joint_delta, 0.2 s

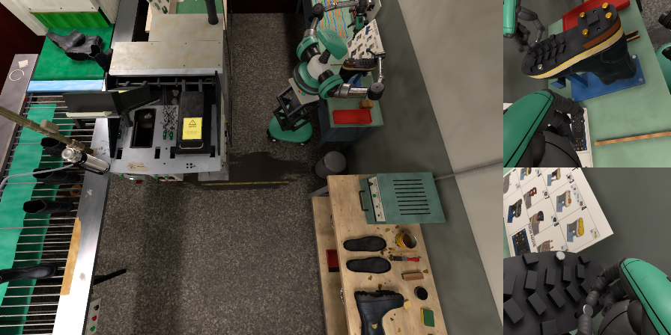R joints 128 45 -108 107 87 -57 41, 543 -85 1056, 2 1 -100, 91 42 2, 3, tips 18 34 106, 18 58 108, 7 45 62, -10 43 56, -22 42 50. L joints 126 53 -97 84 125 -94 -53, 492 241 1125, -1 24 -97, -2 97 24, 71, tips 15 12 123, 15 -104 124, 6 -43 74, -10 -40 66, -21 -39 59. Torso joints 228. Base. Camera -930 -908 2448, 11 25 -96, 93 -38 1

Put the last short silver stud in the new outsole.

R495502497506491504506497t500501499i500498499m500500500r500500500l500500500 L500500500501500500500500t500500500i501499500m500500500r500500500l500499499 B500500500
